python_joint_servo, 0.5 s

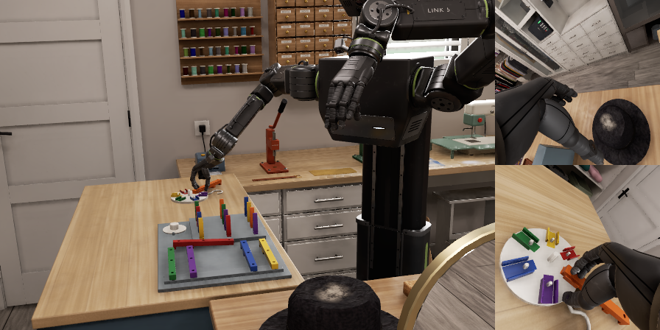R joints 89 130 -132 112 20 -48 105, 123 -626 30, 1 -3 -100, 15 -99 3, 28, tips 13 19 105, 20 59 105, 5 61 103, -8 34 56, -18 33 50. L joints 134 46 -116 107 89 -69 59, 537 187 398, 0 0 -100, -100 0 0, 81, tips 13 10 103, 18 -89 104, 3 -90 105, -11 -90 102, -24 -88 86. Torso joints 872. Base. Camera 1380 664 557, -74 -63 -24, -64 77 -4
right.servo_j([1.548, 2.273, -2.311, 1.956, 0.342, -0.839, 1.838])
right.gripper.move(0.028)
right.move_thumb(0.013, 0.019, 0.105)
right.move_index(0.020, 0.059, 0.105)
right.move_middle(0.005, 0.061, 0.103)
right.move_ring(-0.008, 0.034, 0.056)
right.move_little(-0.018, 0.033, 0.050)
left.servo_j([2.337, 0.810, -2.025, 1.859, 1.547, -1.196, 1.035])
left.gripper.move(0.081)
left.move_thumb(0.013, 0.010, 0.103)
left.move_index(0.018, -0.089, 0.104)
left.move_middle(0.003, -0.090, 0.105)
left.move_ring(-0.011, -0.090, 0.102)
left.move_little(-0.024, -0.088, 0.086)
torso.move(0.872)
base.move(0.000, 0.000, 0.000)

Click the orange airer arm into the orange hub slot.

right.servo_j([1.530, 2.265, -2.299, 1.951, 0.385, -0.823, 1.821])
right.gripper.move(0.027)
right.move_index(0.021, 0.060, 0.105)
right.move_middle(0.005, 0.058, 0.108)
right.move_ring(-0.009, 0.034, 0.056)
right.move_little(-0.017, 0.033, 0.050)
left.servo_j([2.338, 0.805, -2.023, 1.854, 1.551, -1.199, 1.033])
torso.move(0.871)
